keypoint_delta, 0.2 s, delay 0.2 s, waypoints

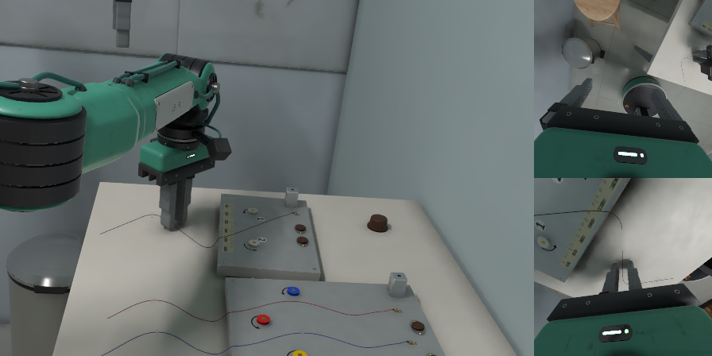R -83 496 928, 0 100 -1, -62 -1 -78, 16. L -215 285 1169, 0 100 0, 24 0 -97, 110. Camera 513, 5 41 91, 99 -11 0

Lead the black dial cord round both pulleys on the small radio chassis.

R500506500501500499501500499 L500500500500500500500500500
